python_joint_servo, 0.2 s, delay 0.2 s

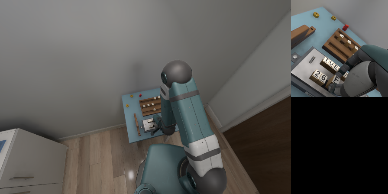R joints -33 54 144 -54 8, 336 200 58, -4 7 -100, 90 44 -1, 4, tips 16 34 124, 16 61 125, 7 45 63. Torso joints 760. Base. Head 14 56. Camera 9 191 899, 54 14 -83, 25 -97 0
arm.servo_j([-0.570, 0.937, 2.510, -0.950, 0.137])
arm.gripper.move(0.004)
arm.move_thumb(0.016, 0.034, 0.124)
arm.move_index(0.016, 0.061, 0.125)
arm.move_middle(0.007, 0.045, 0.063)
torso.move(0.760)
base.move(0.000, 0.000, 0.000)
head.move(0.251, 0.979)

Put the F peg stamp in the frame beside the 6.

arm.servo_j([-0.570, 1.010, 2.486, -1.021, 0.150])
arm.gripper.move(0.000)
arm.move_thumb(0.017, 0.047, 0.120)
arm.move_index(0.018, 0.048, 0.121)
